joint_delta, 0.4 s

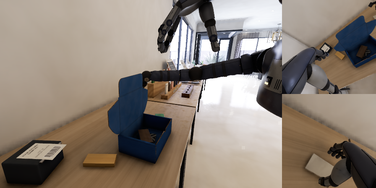R joints 72 20 -64 39 35 -63 52, 777 -292 902, 1 -1 -100, 87 -48 1, 72, tips 15 3 124, 21 90 125, 4 90 125, -13 91 121, -27 92 108. L joints 109 64 -63 117 90 -100 46, 446 265 1247, 0 0 -100, -99 12 0, 96, tips 15 12 123, 21 -106 124, 4 -106 125, -13 -107 122, -28 -104 102. Torso joints 702. Base. Camera 456 640 1228, 27 -93 -26, -96 -28 0

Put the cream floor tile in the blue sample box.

R477476501445488551498501t500500500m500501500r500500500l499500500 L500500500500500500500500 B500500500
